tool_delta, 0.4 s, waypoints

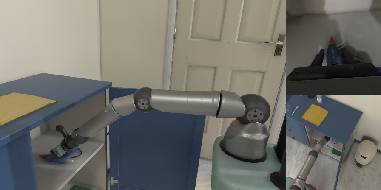R -428 634 891, -74 64 21, 27 0 96, 55. Base. Camera 1099, 1 32 95, 100 -4 0

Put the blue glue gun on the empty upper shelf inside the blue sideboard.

R491497437500500499505 B500500500
